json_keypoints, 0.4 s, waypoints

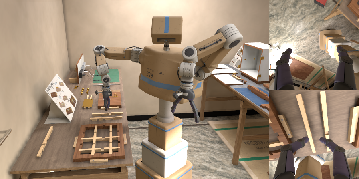R 260 -356 87, 0 1 -100, -76 -65 0, 31, tips 0 -24 146, 0 24 147. L 285 375 309, 0 0 -100, 0 -100 0, 126, tips 0 75 146, 0 -74 147. Base. Camera 1167 1030 849, -61 -71 -35, -76 65 -1
{"right": {"points": [260.8, -357.0, 206.7, 279.9, -339.5, 86.7, 240.9, -372.8, 86.6], "thumb": [0.0, -24.2, 145.5], "index": [0.0, 23.7, 146.6]}, "left": {"points": [285.5, 375.5, 429.4, 285.0, 302.2, 309.6, 285.2, 448.3, 309.3], "thumb": [0.0, 74.6, 146.0], "index": [0.0, -74.1, 146.5]}, "base": [0.0, 0.0, 0.000]}

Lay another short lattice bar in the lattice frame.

{"right": {"points": [232.4, -401.6, 193.7, 247.9, -381.1, 73.7, 218.0, -422.9, 73.7], "thumb": [0.0, -23.5, 145.5], "index": [0.0, 24.1, 146.5]}, "left": {"points": [284.7, 374.2, 429.9, 284.3, 301.2, 309.8, 284.5, 447.3, 309.9]}, "base": [0.0, 0.2, 0.000]}
